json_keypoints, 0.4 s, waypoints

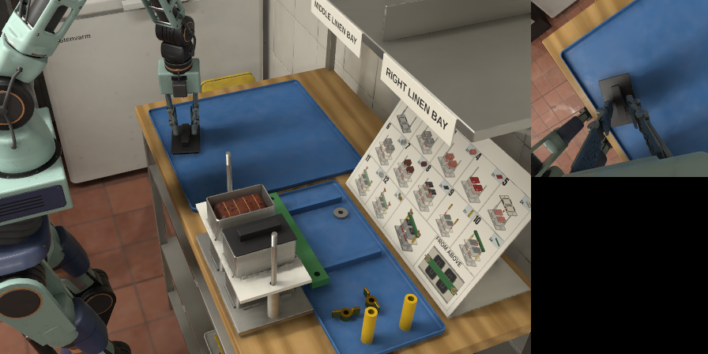R 405 172 53, 2 10 -99, 96 -29 -1, 32. Base. Camera 102 -1122 970, 29 72 -64, 93 -37 0
{"arm": {"points": [402.2, 159.8, 172.2, 380.1, 179.7, 53.1, 430.3, 164.6, 52.8]}, "base": [0.0, 0.0, 0.000]}

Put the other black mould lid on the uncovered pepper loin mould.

{"arm": {"points": [402.0, 160.0, 157.6, 389.7, 176.7, 38.3, 420.8, 167.5, 38.2]}, "base": [-0.5, 0.0, 0.000]}
